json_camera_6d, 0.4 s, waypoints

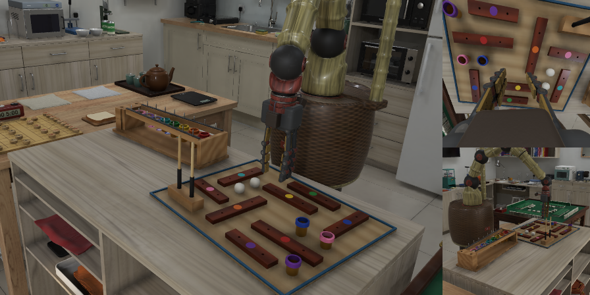R 141 55 1105, -5 92 40, -76 -30 58, 49. Base. Camera 607, 5 -92 -38
{"arm": {"position": [0.141, 0.055, 1.105], "rotation": [-0.649, 0.272, -0.711, -0.759, -0.296, 0.580], "gripper": 0.049}, "base": [0.000, 0.000, 0.000]}

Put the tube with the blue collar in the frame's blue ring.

{"arm": {"position": [0.204, 0.126, 1.035], "rotation": [-0.648, 0.269, -0.713, -0.760, -0.288, 0.582], "gripper": 0.049}, "base": [0.000, 0.000, 0.000]}
